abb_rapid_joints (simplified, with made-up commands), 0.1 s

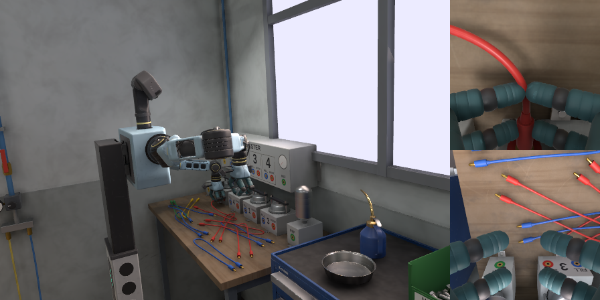R joints 122 73 -125 132 95 -81 -34, 356 -257 242, -1 0 -100, 0 100 0, 23, tips 19 -20 109, 19 20 109, -19 20 109, -19 -20 109. L joints 37 43 -48 73 56 -81 -70, 501 335 22, 0 0 -100, -3 100 0, 0, tips 19 8 108, 19 -8 106, -19 -11 106, -19 12 106. Torso joints 828. Base. Camera -265 -1465 674, 42 89 -17, 90 -43 -7
T_ROB_R: MoveAbsJ [122.2,72.5,-124.9,131.7,94.7,-81.1,-34.1], v10, fine, tool0;
T_ROB_R: g_MoveTo 23.4;
T_ROB_R: Set_thumb [18.6,-19.9,109.5];
T_ROB_R: Set_index [18.6,19.6,109.2];
T_ROB_R: Set_middle [-18.6,19.6,109.2];
T_ROB_R: Set_ring [-18.6,-19.6,109.2];
T_ROB_L: MoveAbsJ [37.3,43.2,-47.9,73.1,55.6,-80.8,-69.6], v10, fine, tool0;
T_ROB_L: g_MoveTo 0.0;
T_ROB_L: Set_thumb [18.5,7.8,107.6];
T_ROB_L: Set_index [18.6,-7.8,106.2];
T_ROB_L: Set_middle [-18.6,-11.2,106.2];
T_ROB_L: Set_ring [-18.6,12.1,106.5];
Set_torso [827.5];
Set_base [0.0,0.0,0.0];

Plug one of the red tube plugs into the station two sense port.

T_ROB_R: MoveAbsJ [121.9,71.9,-124.9,131.0,94.9,-80.8,-34.3], v30, fine, tool0;
T_ROB_R: g_MoveTo 23.5;
T_ROB_R: Set_thumb [18.6,-20.1,109.5];
T_ROB_R: Set_index [18.6,19.9,109.4];
T_ROB_R: Set_middle [-18.6,19.9,109.4];
T_ROB_R: Set_ring [-18.6,-19.9,109.4];
T_ROB_L: MoveAbsJ [40.0,40.4,-48.3,68.0,55.1,-80.8,-71.8], v300, fine, tool0;
T_ROB_L: g_MoveTo 0.5;
T_ROB_L: Set_thumb [18.6,-8.9,91.0];
T_ROB_L: Set_index [18.6,14.6,81.8];
T_ROB_L: Set_middle [-18.6,10.9,83.0];
T_ROB_L: Set_ring [-18.6,-10.6,83.0];
